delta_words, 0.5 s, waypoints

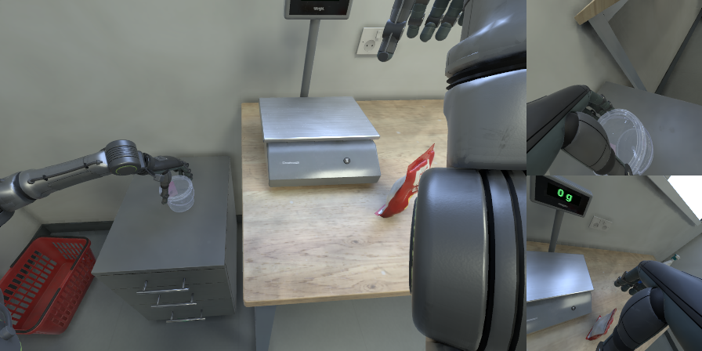R 201 95 372, 0 100 0, 66 0 75, 114, tips 18 -13 147, 25 124 148, 5 125 149, -15 125 145, -33 123 122. L -295 635 565, 0 100 -1, -44 -1 -90, 110, tips 18 10 148, 25 -117 149, 5 -118 150, -15 -113 145, -33 -113 128. Camera 756, 1 71 70, 100 -2 0

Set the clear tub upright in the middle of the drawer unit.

R right 0 L left 39 down 10 away 24 tipaway 0 close 15t499488503i499507502m500504500r501503500l500498499
